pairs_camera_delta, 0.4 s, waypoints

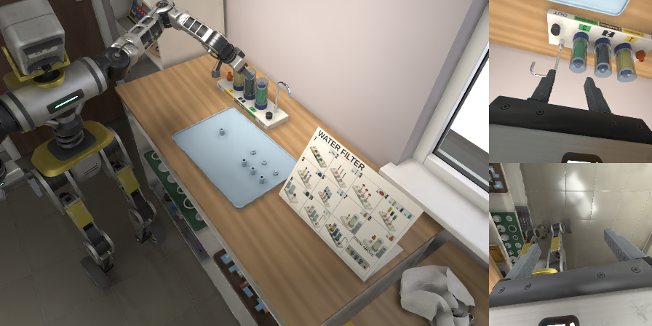R -610 112 993, 0 67 74, -67 55 -50, 110. L 2 -351 1454, 47 31 83, -57 -61 55, 50. Base. Camera 1111, 0 -67 -74

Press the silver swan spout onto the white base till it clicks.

R: position x=+0 y=+0 z=+0 | L: position x=-16 y=-2 z=-9 rotation rx=-0.1 ry=-0.3 rz=+0.2 grip=+1 | base forward=+0 left=+0 turn_left=+0.0
